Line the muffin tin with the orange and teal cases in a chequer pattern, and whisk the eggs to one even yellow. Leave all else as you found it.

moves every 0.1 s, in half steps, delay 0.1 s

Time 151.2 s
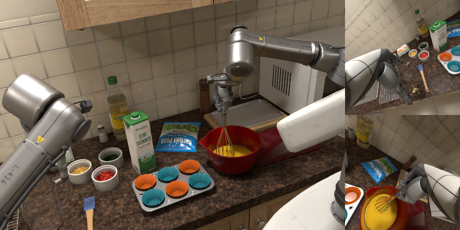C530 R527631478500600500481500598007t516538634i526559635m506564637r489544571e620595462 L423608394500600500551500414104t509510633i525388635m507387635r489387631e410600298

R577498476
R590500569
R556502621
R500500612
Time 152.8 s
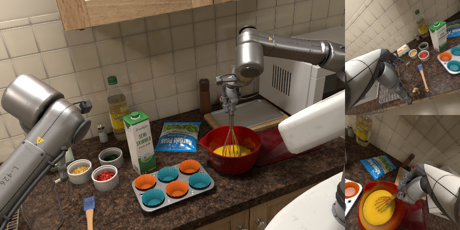C530 R534631478500600500481500598007t516538634i526559635m506564637r489544571e625595461 L423608394500600500551500414104t509510633i525388635m507387635r489387631e410600298

hold
R502498498
hold
hold
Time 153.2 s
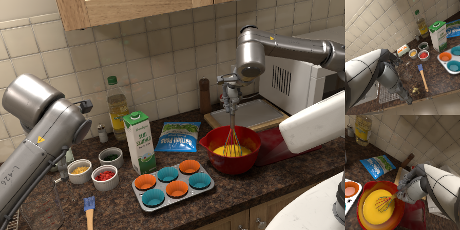C530 R535631478500600500481500598007t516538634i526559635m506564637r489544571e626594461 L423608394500600500551500414104t509510633i525388635m507387635r489387631e410600298

hold
hold
hold
hold
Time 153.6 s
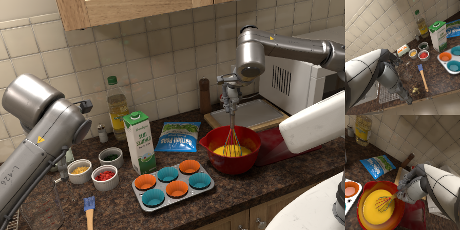C530 R535631478500600500481500598007t516538634i526559635m506564637r489544571e626594461 L423608394500600500551500414104t509510633i525388635m507387635r489387631e410600298

hold
hold
hold
hold
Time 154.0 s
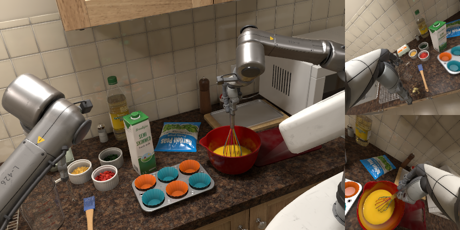C530 R535631478500600500481500598007t516538634i526559635m506564637r489544571e626594461 L423608394500600500551500414104t509510633i525388635m507387635r489387631e410600298

hold
hold
hold
hold
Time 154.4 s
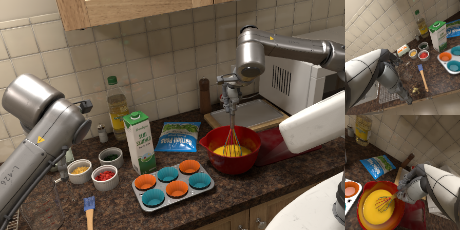C530 R535631478500600500481500598007t516538634i526559635m506564637r489544571e626594461 L423608394500600500551500414104t509510633i525388635m507387635r489387631e410600298

hold
hold
hold
hold
